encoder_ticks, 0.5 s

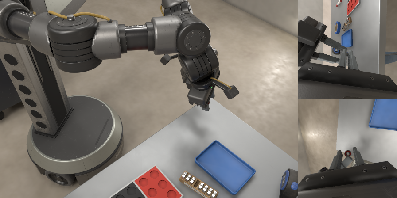R joints 102 28 -102 60 -68 20 140, 706 -250 946, 22 31 -93, -17 -92 -35, 34. L joints 96 -11 -127 59 3 -2 -153, 682 -239 940, 43 -79 -43, -20 38 -90, 6. Torso joints 656. Camera 687 -825 1554, -18 65 -74, 96 27 0
3206,2362,882,2728,1278,2279,3635,34,3141,1919,605,2724,2078,2027,308,6,656

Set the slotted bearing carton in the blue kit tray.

3208,2416,861,2772,1293,2175,3633,36,3209,1994,621,2916,2071,1951,367,0,655
